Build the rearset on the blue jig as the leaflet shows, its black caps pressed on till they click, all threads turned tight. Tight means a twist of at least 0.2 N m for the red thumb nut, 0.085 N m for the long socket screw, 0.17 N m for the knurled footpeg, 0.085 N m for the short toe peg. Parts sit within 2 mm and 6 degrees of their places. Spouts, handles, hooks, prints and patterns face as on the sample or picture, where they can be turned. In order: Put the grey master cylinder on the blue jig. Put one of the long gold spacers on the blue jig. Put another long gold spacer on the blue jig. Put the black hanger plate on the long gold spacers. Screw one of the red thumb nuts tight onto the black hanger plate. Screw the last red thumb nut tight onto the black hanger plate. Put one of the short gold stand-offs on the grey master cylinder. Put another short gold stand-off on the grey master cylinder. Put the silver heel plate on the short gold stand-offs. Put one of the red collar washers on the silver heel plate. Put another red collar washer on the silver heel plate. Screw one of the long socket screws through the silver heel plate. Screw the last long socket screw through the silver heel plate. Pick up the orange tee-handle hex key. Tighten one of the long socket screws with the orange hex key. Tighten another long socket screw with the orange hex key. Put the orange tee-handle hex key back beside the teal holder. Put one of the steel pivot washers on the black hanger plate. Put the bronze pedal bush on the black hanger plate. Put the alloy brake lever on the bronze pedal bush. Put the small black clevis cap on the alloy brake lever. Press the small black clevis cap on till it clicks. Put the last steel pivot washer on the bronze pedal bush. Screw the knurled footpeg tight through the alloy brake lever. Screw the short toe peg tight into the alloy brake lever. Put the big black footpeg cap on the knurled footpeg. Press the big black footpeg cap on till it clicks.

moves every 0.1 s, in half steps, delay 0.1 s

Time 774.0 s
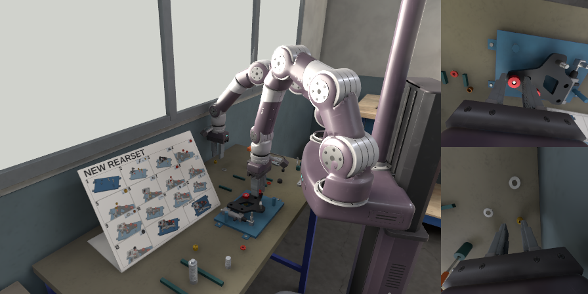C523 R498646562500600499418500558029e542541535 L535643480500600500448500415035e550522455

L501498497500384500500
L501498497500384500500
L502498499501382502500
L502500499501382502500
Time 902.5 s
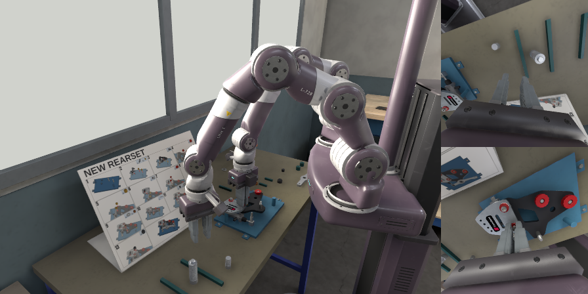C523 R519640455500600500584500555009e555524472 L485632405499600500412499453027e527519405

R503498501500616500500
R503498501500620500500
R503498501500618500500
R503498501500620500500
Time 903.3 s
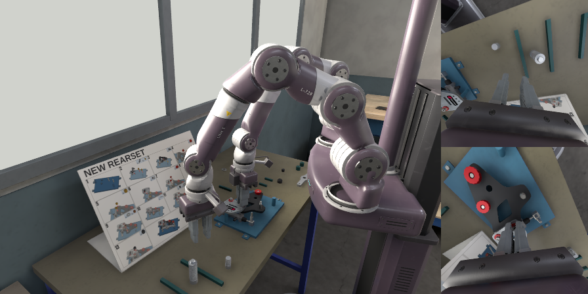C523 R519640455500600500537500407009e555524472 L485632405499600500412499453027e527519405

R503498501500618500500
R503498501500620500500
R503498501500620500500
R503498501500618500500
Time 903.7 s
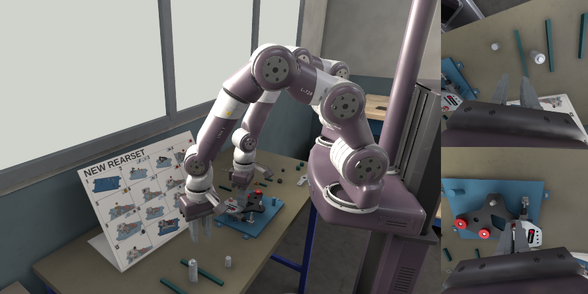C523 R519640455500600500451500413009e555524472 L485632405499600500412499453027e527519405

R503498501500618500500
R503498501500618500500
R503498501500616500500
R503498501500618500500
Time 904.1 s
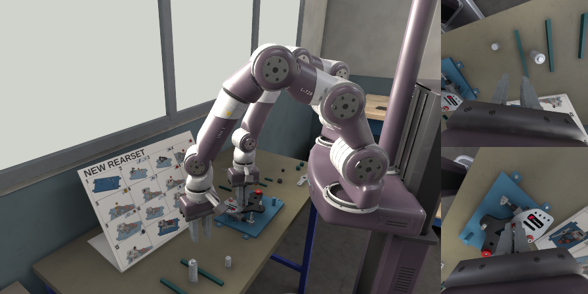C523 R519640455501600500401501483009e555524472 L485632405499600500412499453027e527519405

R503498501500620500500
R503498501500618500500
R503498501500610500500
R503498501500568500500
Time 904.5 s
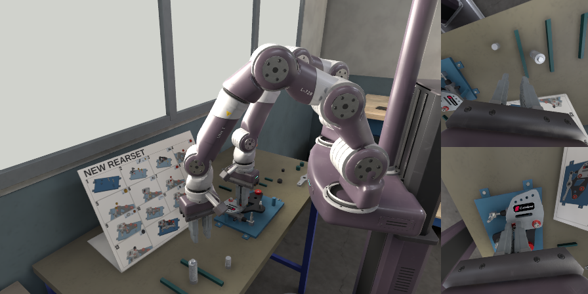C523 R519640455501600500424501565009e555524472 L485632405499600500412499453027e527519405

R503498501500526500500
hold
hold
R503498501500500500510
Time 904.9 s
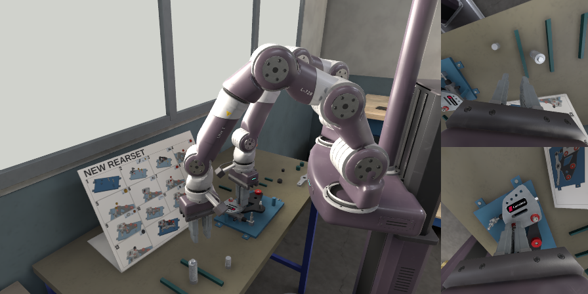C523 R519640455501600500439501579009e555524472 L485632405499600500412499453027e527519405

hold
hold
hold
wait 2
R503482501
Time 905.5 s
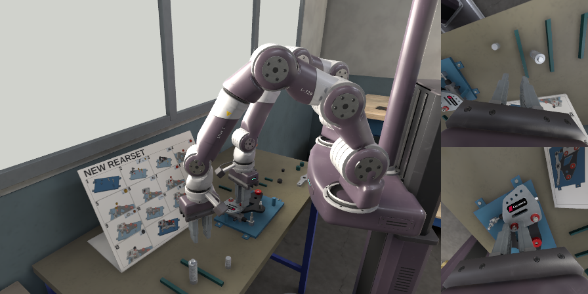C523 R519640455501600500439501579019e555524472 L485632405499600500412499453027e527519405

R504468509501496502509
R510464543501476502500
R517466579500456500509
R522470603500444500500
